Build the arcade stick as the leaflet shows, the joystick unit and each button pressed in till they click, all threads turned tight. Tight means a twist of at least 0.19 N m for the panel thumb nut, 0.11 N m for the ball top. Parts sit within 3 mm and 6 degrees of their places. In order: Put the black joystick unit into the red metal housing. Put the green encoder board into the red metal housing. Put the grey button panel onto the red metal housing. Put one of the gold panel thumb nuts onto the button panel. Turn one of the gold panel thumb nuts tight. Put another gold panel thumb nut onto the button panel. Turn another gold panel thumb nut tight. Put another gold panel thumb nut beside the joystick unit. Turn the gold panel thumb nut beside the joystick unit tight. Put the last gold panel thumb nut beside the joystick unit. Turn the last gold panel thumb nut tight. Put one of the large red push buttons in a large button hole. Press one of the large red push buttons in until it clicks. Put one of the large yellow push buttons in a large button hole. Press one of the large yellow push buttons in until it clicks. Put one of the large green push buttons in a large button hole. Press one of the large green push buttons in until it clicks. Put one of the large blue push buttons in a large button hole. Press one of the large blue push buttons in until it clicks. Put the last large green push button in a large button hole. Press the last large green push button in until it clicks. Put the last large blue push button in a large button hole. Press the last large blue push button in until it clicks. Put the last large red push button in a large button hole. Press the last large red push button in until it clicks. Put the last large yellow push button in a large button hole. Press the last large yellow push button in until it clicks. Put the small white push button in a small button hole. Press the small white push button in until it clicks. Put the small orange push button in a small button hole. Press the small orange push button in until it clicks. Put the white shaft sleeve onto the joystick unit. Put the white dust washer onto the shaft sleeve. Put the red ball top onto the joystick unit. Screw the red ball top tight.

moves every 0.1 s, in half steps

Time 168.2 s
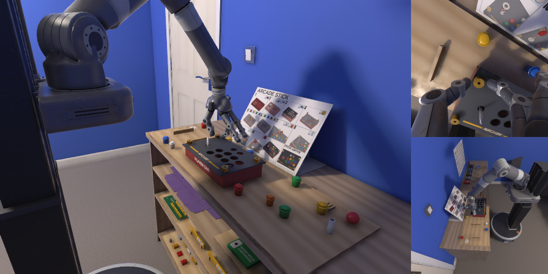C521 R514593504500600500588500452033t500470676i530620661m500527678r470619662e457447476

R500498500500390500500i500506495
R500498500500390500500r500503497
R500498500501390502500i500502498
R500500500499390503500i500504496
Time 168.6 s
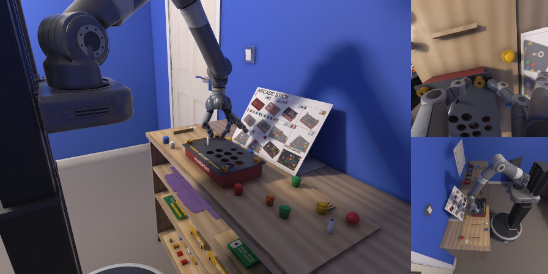C521 R514592504500600500594500535034t500470676i530622660m500527678r470624658e466444469

R500500500500390500500i500504496r500501499
R500500500500390500500i500504496
R500500500500390500500i500504496
R500500500500390500500
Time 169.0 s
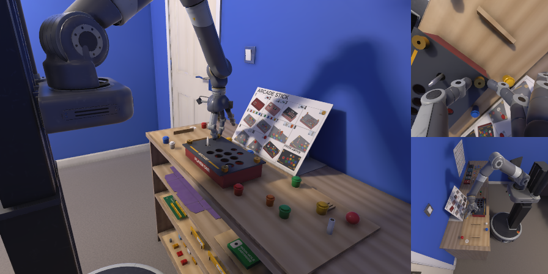C521 R514593504500600500534500594034t500470676i530622660m500527678r470624657e474443463

R500500500500390500500
R500500500501392502500
R500500500499392503500
R502502499500394500500t500504500i500503497m500496500e526506477
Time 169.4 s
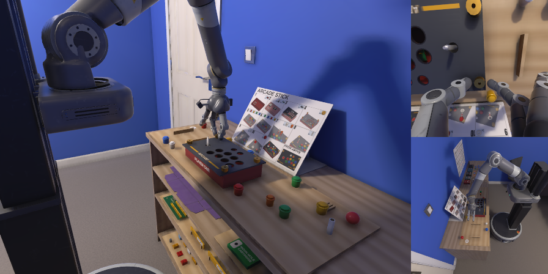C521 R514593504500600500452500588034t500470676i530622660m500527678r470624657e482444456

R500502500500408500500t500505500m500495500
R497500499500430500500t500505500
R500500500500462500500t500505500m500495500
Rt500505500m500495500
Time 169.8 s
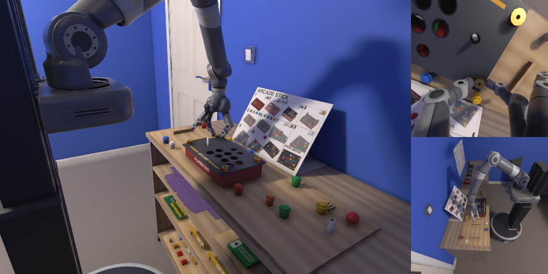C521 R514593504500600500419500559022t500476676i530621660m500522678r470624657e486445452

R500500500500500500500t500505500m500495500
Rt500501500m500499500
R500500500500506500500t500510496i500502498m500486494r500497503
R500500500500530500500t500519492i500498501m500472487r500493506
